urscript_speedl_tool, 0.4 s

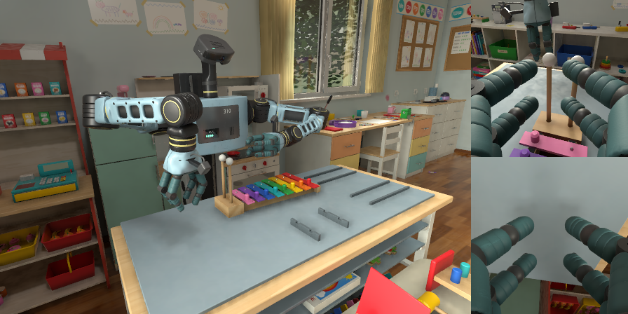R -135 264 569, -9 99 10, -71 0 -70, 25, tips 19 -20 131, 19 21 131, -19 20 131, -19 -20 131. L 51 197 791, -69 1 -73, -73 0 69, 19, tips 19 18 131, 19 -18 131, -19 -18 131, -19 18 131. Base. Camera 390, -1 27 96, 100 4 0

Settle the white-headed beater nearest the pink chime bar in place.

speedl(in_tool([0.000, -0.001, -0.001, 0.00, 0.00, 0.00]), a=5) # right
rq_move(199) # right
set_thumb([0.000, 0.000, 0.000]) # right
set_index([0.000, 0.000, 0.000]) # right
set_middle([0.000, 0.000, 0.000]) # right
set_ring([0.000, 0.000, 0.000]) # right
speedl(in_tool([0.001, 0.000, -0.001, 0.00, 0.00, 0.00]), a=5) # left
rq_move(210) # left
set_thumb([0.000, 0.000, 0.000]) # left
set_index([0.000, 0.000, 0.000]) # left
set_middle([0.000, 0.000, 0.000]) # left
set_ring([0.000, 0.000, 0.000]) # left
set_base([0.000, 0.000, 0.000])
